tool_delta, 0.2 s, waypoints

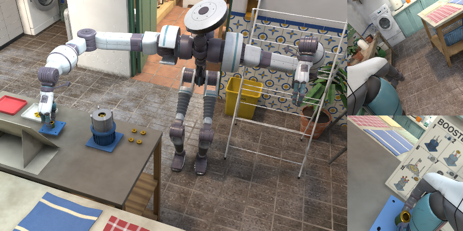R -600 1184 1379, 1 100 0, -16 0 -99, 11, tips 22 35 153, 24 76 154, 9 55 78. L 661 995 1447, 0 100 0, 17 0 98, 119, tips 21 14 152, 30 -130 154, 6 -130 154. Base. Camera 1253, 2 63 78, 100 -4 0

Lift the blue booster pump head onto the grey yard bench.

R500500522499500500489t502522494i503478492m500500500 L500500500 B500500500
